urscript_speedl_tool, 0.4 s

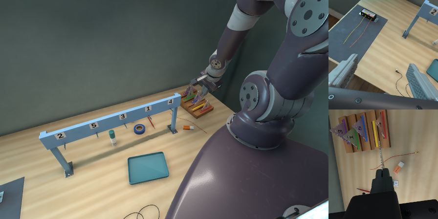R 209 428 631, -1 92 38, 60 31 -74, 1. L -241 350 9, -53 70 48, 66 -1 75, 94. Base. Camera 665, 2 65 76, 100 -4 0

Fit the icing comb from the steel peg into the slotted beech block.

speedl(in_tool([-0.003, 0.004, -0.004, 0.01, 0.01, 0.00]), a=5) # right
rq_move(255) # right
speedl(in_tool([-0.003, -0.004, -0.003, -0.01, 0.00, 0.00]), a=5) # left
rq_move(0) # left
set_base([-0.001, 0.003, 0.001])
